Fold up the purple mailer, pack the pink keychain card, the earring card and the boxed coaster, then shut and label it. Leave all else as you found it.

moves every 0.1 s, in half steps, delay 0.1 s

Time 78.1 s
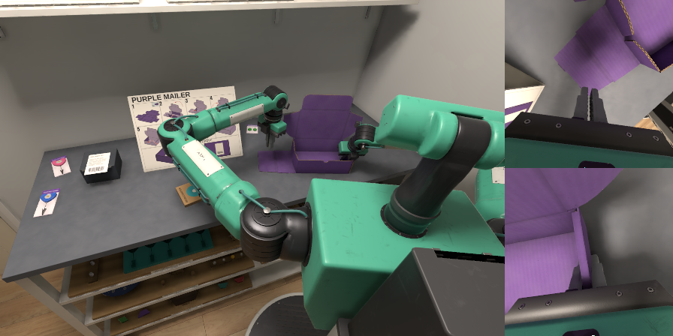C542 R611684474499588547600500502009e691614406 L523663463500600500570500429005e449617410

L467520504500462500500
L468520506500464500500
L470522505500464500500
L471522507500464500500e489504490
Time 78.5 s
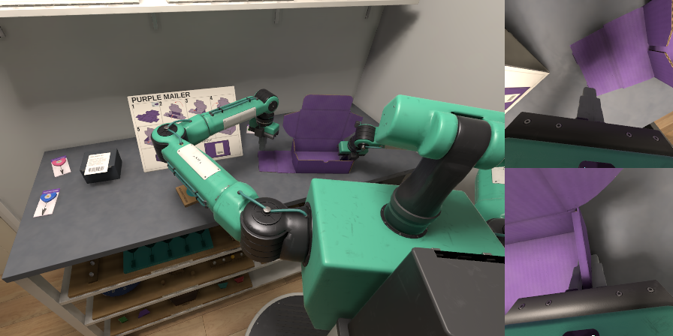C542 R611684474499588547600500502009e691614406 L516668464500600500587500451000e445619406

L475526509500462500500e493506493
L479530511500462500500e494508494
L481538512500464500500
L485538514500464500500
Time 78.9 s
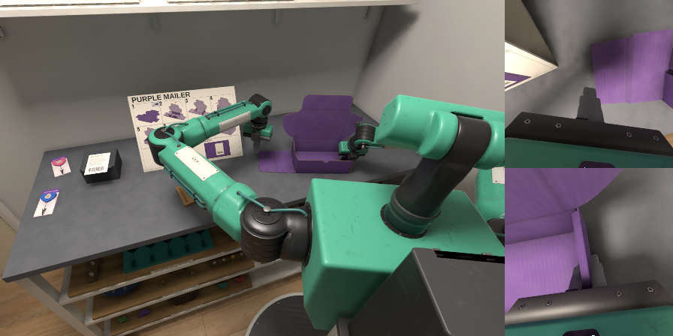C542 R611684474499588547600500502009e691614406 L511674467500600500597500477000e443620404

L489542516500464500500
L494544516500466500500
L497534509500478500500
L499522503
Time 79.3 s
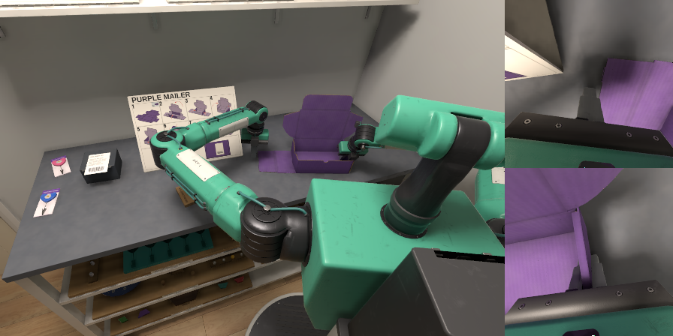C542 R611684474499588547600500502009e691614406 L508684470500600500600500503000e443625405

L500516500
L500516500
L502516499
L502514499
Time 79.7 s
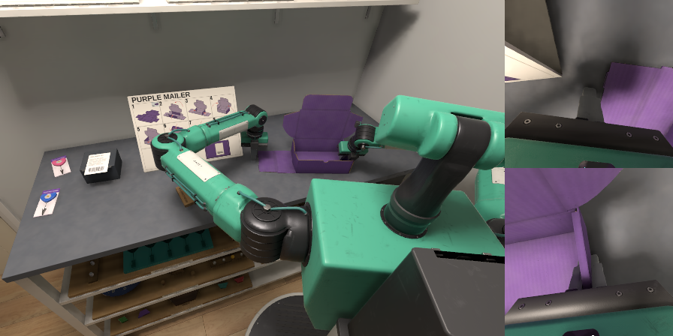C542 R611684474499588547600500502009e691614406 L508687470500600500600500503000e444626404

L502510499
hold
hold
L512506500500508500500
L522500500500516500500
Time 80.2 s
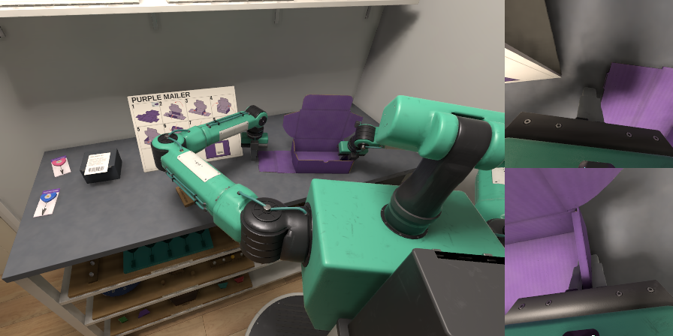C542 R611684474499588547600500502009e691614406 L508687470500600500600500503000e444626405

L527500502500514500500
L522500500503506501500
L514498500514500500500
L509498499528500499500e481498481
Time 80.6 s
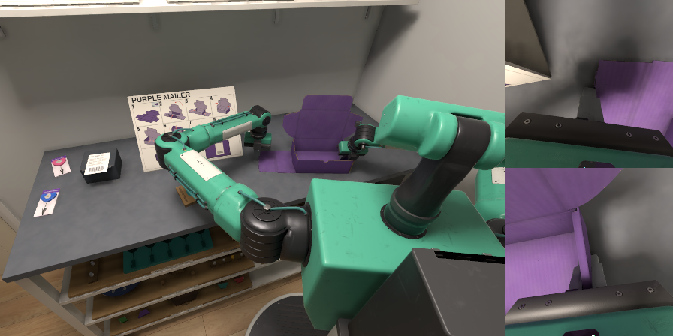C542 R611684474499588547600500502009e691614406 L512687470499600500600501495000e446627406

L509496499535502499500e474498474
L508496497537500498500e472500471
L509494496536498496500
L509494496530494495500
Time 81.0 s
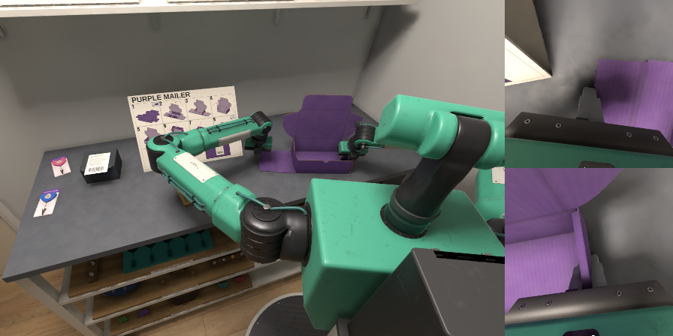C542 R611684474499588547600500502009e691614406 L512686470498597524600502497000e440626401

L512494497521488489500
L512494497515486483500
L513488499509496477500
L513480499506508472500
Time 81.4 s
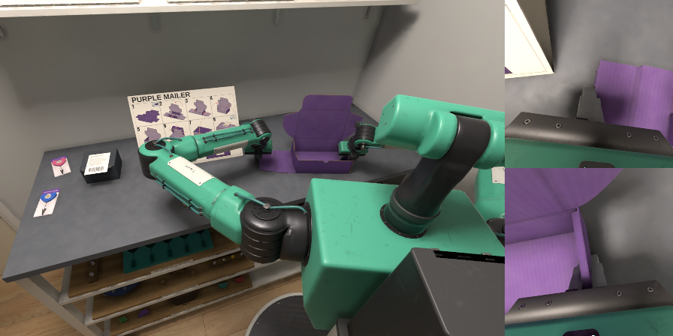C542 R611684474499588547600500502009e691613406 L512686470501592540600497505000e436628396

L515474497505514471500
L518472498502516470500
L523472499502520473500
L529474500502522477500
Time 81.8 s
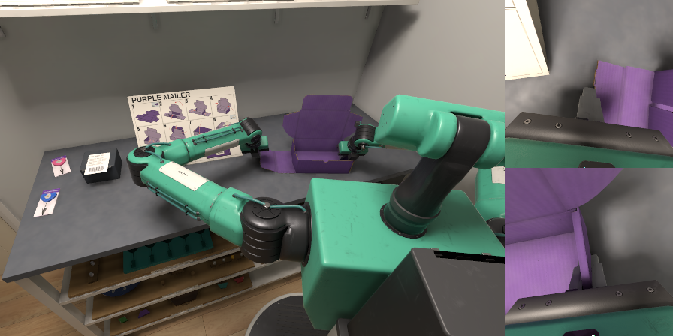C542 R611684474499588547600500502009e691613406 L514680470524588542597475497000e430628388

L536478501
L543480501500504500500
L552484503500500507500e527488542
L556492502499498510500e538490552
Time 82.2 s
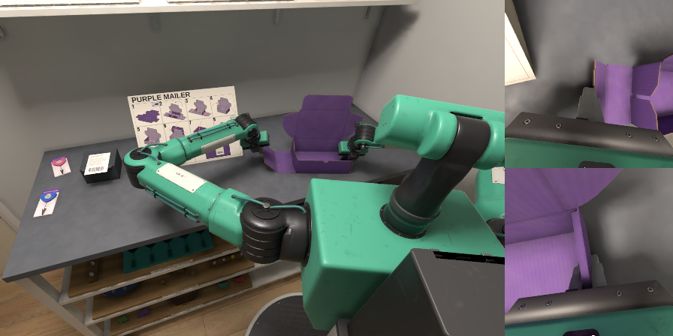C542 R611684474499588547600500502009e691614406 L518675471532585541595469490000e430627389

L550494504499496513500
L543500501499496513500
L529518500
L512534500
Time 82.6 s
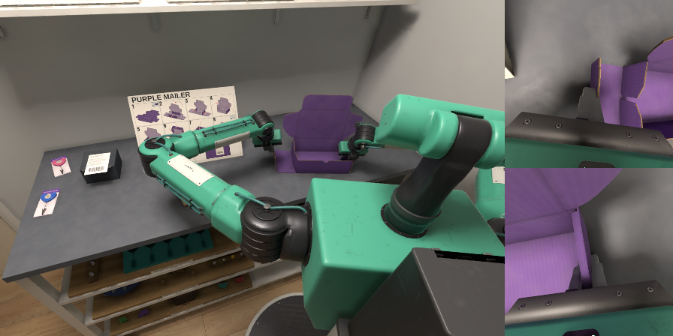C542 R611684474499588547600500502009e691613406 L528674471524588541597477493000e438626399

L500542500
L498538501501502497500
L501526502501502494500
L503510501500502496500
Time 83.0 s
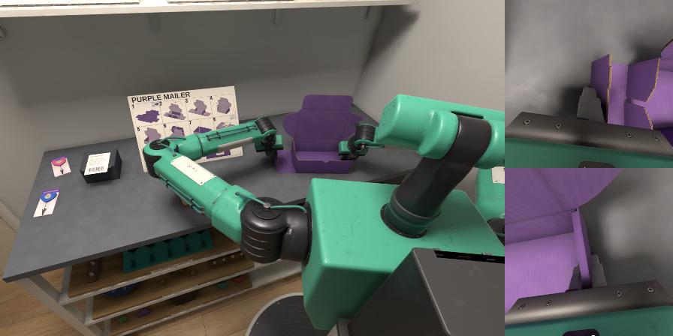C542 R611684474499588547600500502009e691613406 L529682472524588541597477493000e438630399

L506488501498500494500
L508472502498496494500
L516458502500494493500
L525452503500492493500e509480513
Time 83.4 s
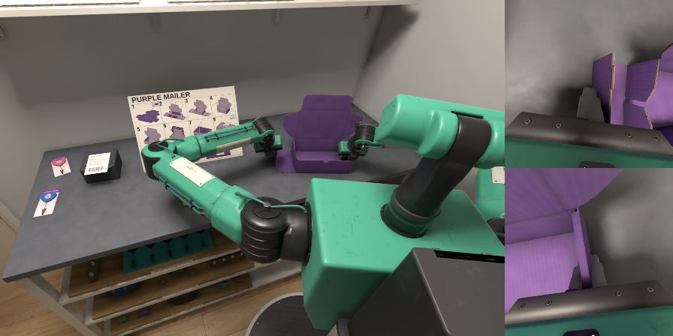C542 R611684474499588547600500502009e691613406 L529680472527587541596474494000e438629398

L533452503500492493500e515480519
L540456503500492493500
L547462503500492493500
L548470505500492493523
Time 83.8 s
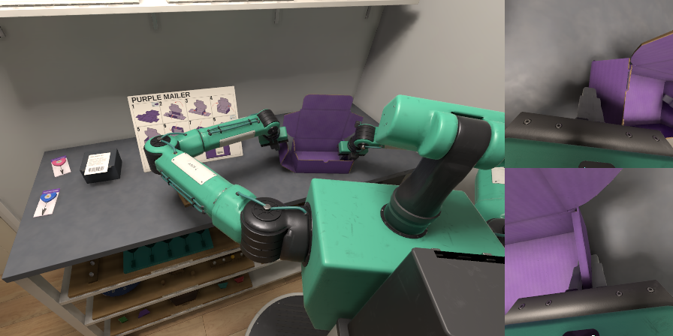C542 R611684474500588547600500501009e691613406 L536670473529586543595468500000e442625403

L543480503502494496500
L534492502506496498540
L530502502508498497526
L525508503506498498523
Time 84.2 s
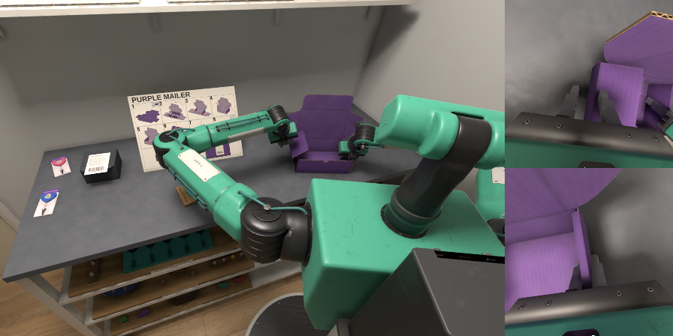C542 R611684474500588547600500501009e691613407 L544666473529584546594466503049e446626407

L524512504504498502500
L528512503505498504500
L533514503505498504500
L538514504504500502490
